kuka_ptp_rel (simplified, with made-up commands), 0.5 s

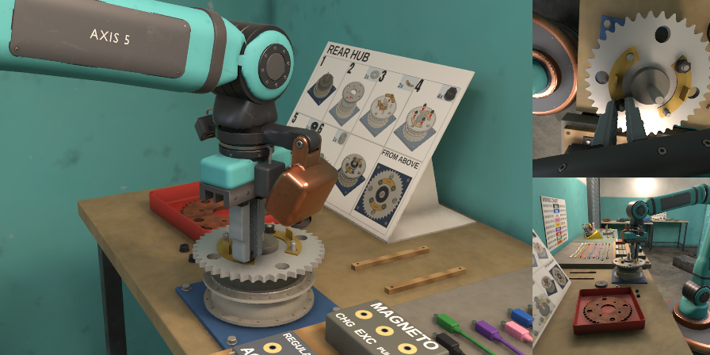R joints -18 -13 116 0 76 85, 499 139 104, 0 0 -100, 92 39 0, 12. Base. Camera 180 -513 438, 44 84 -32, 89 -46 0

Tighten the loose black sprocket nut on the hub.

PTP_REL {A1 0.11, A2 -0.11, A3 0.12, A4 0.00, A5 -0.34, A6 36.01}
GRIP(0.0)
